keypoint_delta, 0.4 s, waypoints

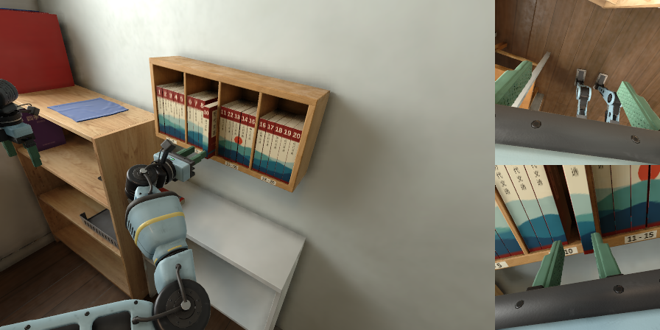R -117 369 653, 50 0 87, 87 0 -50, 36. L -680 463 670, 0 100 0, 93 0 -36, 110. Base. Camera 685, 6 52 85, 99 -12 0

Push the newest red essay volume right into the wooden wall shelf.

R510496533 L500500500 B500500500
